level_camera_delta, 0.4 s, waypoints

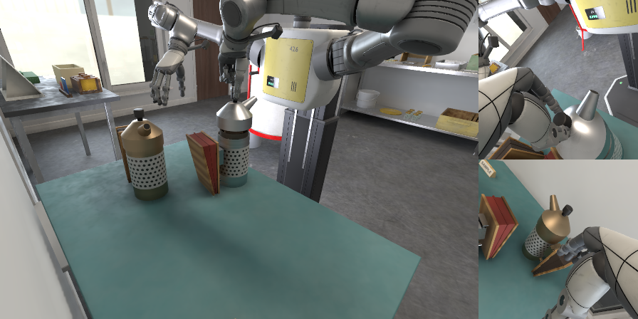R -213 218 840, 0 100 0, -40 0 -92, 103, tips 9 -8 133, 25 111 135, 6 111 135, -11 111 131. L -7 169 718, 0 100 0, 25 0 -97, 9, tips 16 -32 134, 17 -67 135, 7 -49 68, -12 -47 60. Camera 461, 2 47 88, 100 -4 0

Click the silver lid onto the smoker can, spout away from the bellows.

R500500500500500500499t500501500i500500501m500500500r500500500 L499517499501498499491t505462483i507537481m500501501r500500500
